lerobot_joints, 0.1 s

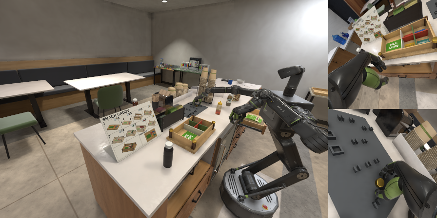R joints 78 54 -86 51 91 -45 -5, 635 -480 222, 0 0 -100, 100 1 0, 42, tips 15 18 125, 24 75 125, 6 76 126, -10 40 66, -22 40 59. L joints 99 71 -68 124 80 -91 50, 424 284 453, 0 1 -100, -100 1 0, 21, tips 15 -29 124, 24 -64 125, 6 -65 125, -10 -40 66, -21 -40 60. Torso joints 444. Base. Camera 747 1135 888, 17 -89 -43, -98 -20 4
{"right_j1.pos": 78.3, "right_j2.pos": 53.6, "right_j3.pos": -86.0, "right_j4.pos": 50.9, "right_j5.pos": 91.1, "right_j6.pos": -44.5, "right_j7.pos": -4.9, "right_grip.pos": 44, "right_thumb_x.pos": 15.1, "right_thumb_y.pos": 18.5, "right_thumb_z.pos": 124.7, "right_index_x.pos": 23.7, "right_index_y.pos": 75.5, "right_index_z.pos": 125.3, "right_middle_x.pos": 6.2, "right_middle_y.pos": 75.6, "right_middle_z.pos": 125.5, "right_ring_x.pos": -9.7, "right_ring_y.pos": 40.2, "right_ring_z.pos": 66.3, "right_little_x.pos": -21.7, "right_little_y.pos": 39.5, "right_little_z.pos": 59.5, "left_j1.pos": 98.7, "left_j2.pos": 71.3, "left_j3.pos": -68.0, "left_j4.pos": 123.8, "left_j5.pos": 79.8, "left_j6.pos": -90.5, "left_j7.pos": 49.9, "left_grip.pos": 21, "left_thumb_x.pos": 15.2, "left_thumb_y.pos": -28.9, "left_thumb_z.pos": 124.2, "left_index_x.pos": 24.0, "left_index_y.pos": -64.4, "left_index_z.pos": 124.8, "left_middle_x.pos": 6.4, "left_middle_y.pos": -64.7, "left_middle_z.pos": 125.1, "left_ring_x.pos": -9.9, "left_ring_y.pos": -40.4, "left_ring_z.pos": 65.7, "left_little_x.pos": -21.4, "left_little_y.pos": -39.5, "left_little_z.pos": 59.6, "t1.pos": 444.3, "forward.pos": 0.0, "left.pos": 0.0, "turn_left.pos": 0.0}

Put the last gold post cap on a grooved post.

{"right_j1.pos": 78.4, "right_j2.pos": 53.6, "right_j3.pos": -86.1, "right_j4.pos": 51.0, "right_j5.pos": 91.0, "right_j6.pos": -44.5, "right_j7.pos": -4.8, "right_grip.pos": 38, "right_thumb_x.pos": 15.0, "right_thumb_y.pos": 24.5, "right_thumb_z.pos": 124.7, "right_index_x.pos": 23.7, "right_index_y.pos": 70.5, "right_index_z.pos": 125.3, "right_middle_x.pos": 6.2, "right_middle_y.pos": 70.6, "right_middle_z.pos": 125.5, "right_ring_x.pos": -9.7, "right_ring_y.pos": 40.2, "right_ring_z.pos": 66.4, "right_little_x.pos": -21.4, "right_little_y.pos": 39.4, "right_little_z.pos": 58.8, "left_j1.pos": 98.7, "left_j2.pos": 71.3, "left_j3.pos": -68.0, "left_j4.pos": 123.8, "left_j5.pos": 79.8, "left_j6.pos": -90.5, "left_j7.pos": 49.9, "left_grip.pos": 21, "left_thumb_x.pos": 15.1, "left_thumb_y.pos": -28.3, "left_thumb_z.pos": 124.3, "left_index_x.pos": 24.5, "left_index_y.pos": -65.3, "left_index_z.pos": 124.9, "left_middle_x.pos": 6.3, "left_middle_y.pos": -65.0, "left_middle_z.pos": 125.1, "left_ring_x.pos": -9.9, "left_ring_y.pos": -40.3, "left_ring_z.pos": 65.5, "left_little_x.pos": -20.8, "left_little_y.pos": -39.6, "left_little_z.pos": 58.9, "t1.pos": 444.3, "forward.pos": 0.0, "left.pos": 0.0, "turn_left.pos": 0.0}
